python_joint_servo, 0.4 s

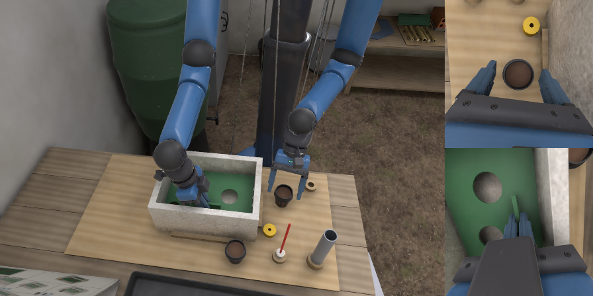R joints -11 32 51 18 -85 -95, 591 -45 98, -8 30 -95, 97 25 0, 7. L joints -14 -14 104 -9 -63 -161, 450 159 78, 49 3 -87, 6 -100 0, 78. Torso joints 823. Base. Camera 968 183 850, -60 -26 -76, -38 93 -2
right.servo_j([-0.194, 0.566, 0.899, 0.315, -1.486, -1.654])
right.gripper.move(0.007)
left.servo_j([-0.236, -0.239, 1.822, -0.160, -1.094, -2.811])
left.gripper.move(0.078)
torso.move(0.823)
base.move(0.000, 0.000, 0.000)

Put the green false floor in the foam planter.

right.servo_j([-0.194, 0.566, 0.898, 0.315, -1.486, -1.656])
right.gripper.move(0.028)
left.gripper.move(0.051)
